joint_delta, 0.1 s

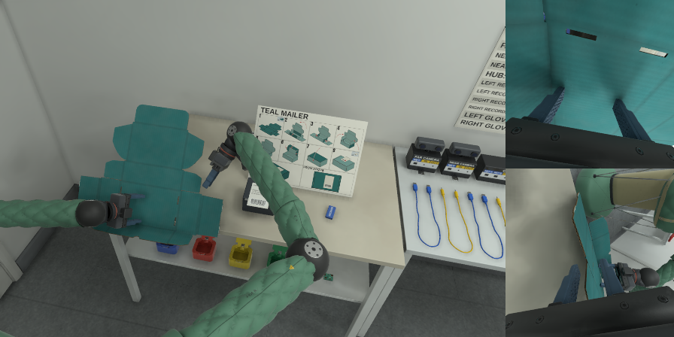R joints 83 40 -77 80 126 -104 -35, 810 -199 929, -54 41 -74, -81 0 59, 34. L joints 67 44 -78 128 29 -67 -11, 719 35 831, 71 -35 -61, 65 0 76, 80. Torso joints 526. Base. Camera -78 -495 1891, 72 11 -69, 20 -98 5

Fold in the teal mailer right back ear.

R497499500503499504502500 L484500494500433511504499 B500500500
